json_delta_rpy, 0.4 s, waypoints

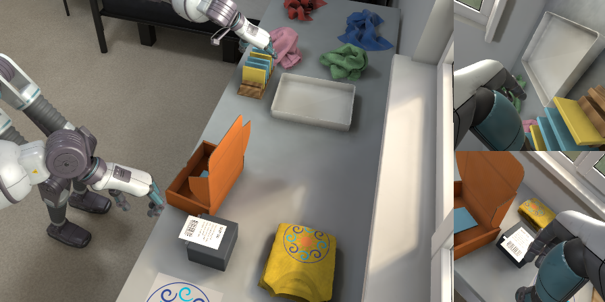R 668 -355 938, 0 0 -100, 96 28 0, 44, tips 21 26 153, 30 90 154, 5 91 154. L 763 440 884, 1 50 -87, -100 1 0, 73, tips 22 5 153, 21 -121 154, 9 -54 93. Base. Camera 1067 -850 1830, -21 63 -75, 95 32 0

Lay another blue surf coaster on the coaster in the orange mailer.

{"right": {"position": {"x": -0.1, "y": -0.1, "z": 0.0}, "thumb": {"thumb_x": 0.1, "thumb_y": -0.2, "thumb_z": 0.0}, "index": {"index_x": 0.0, "index_y": -0.1, "index_z": 0.0}}, "left": {"position": {"x": -7.1, "y": -0.4, "z": -62.6}, "rotation": {"roll": 0.0, "pitch": 0.0, "yaw": -0.5}, "grip": 0.60, "thumb": {"thumb_x": 0.0, "thumb_y": -1.0, "thumb_z": 0.0}, "index": {"index_x": 0.0, "index_y": 0.5, "index_z": 0.0}, "middle": {"middle_x": 0.0, "middle_y": -0.6, "middle_z": -0.4}}}
